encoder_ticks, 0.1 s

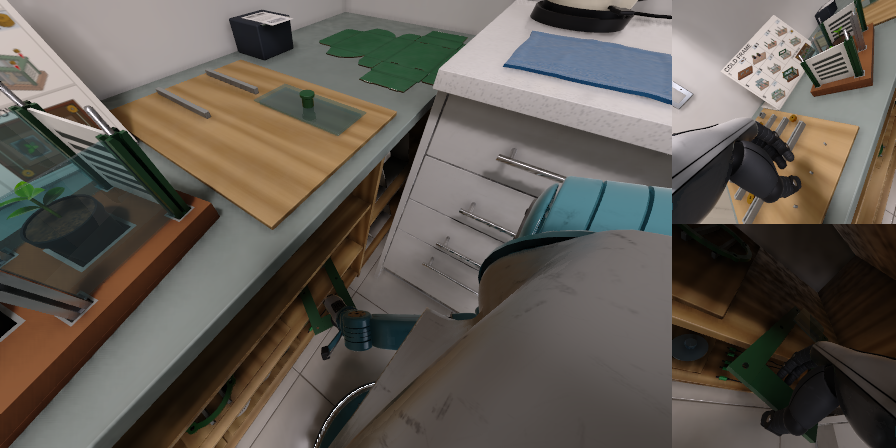R joints 6 17 -34 97 149 57 -107, 391 -180 309, -7 3 -100, 93 -36 -8, 49, tips 15 15 124, 24 78 125, 6 79 126. L joints 106 116 -35 115 121 -90 -5, 380 458 942, 0 1 -100, -96 29 0, 20, tips 15 -30 124, 24 -65 125, 7 -65 125. Torso joints 21. Base. Head -47 54. Camera 269 -53 1053, 40 -43 -81, -73 -68 0
2120,2242,1660,3152,3743,2696,832,49,15,15,124,24,78,125,6,79,126,3258,3365,1647,3359,3426,1018,1995,20,15,-30,124,24,-65,125,7,-65,125,21,0,0,2048,1516,2663

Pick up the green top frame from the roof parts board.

2120,2240,1661,3150,3740,2697,835,38,15,21,124,24,74,125,6,74,126,3258,3365,1647,3359,3426,1018,1995,20,15,-29,124,24,-65,125,7,-65,125,21,0,0,2048,1516,2662
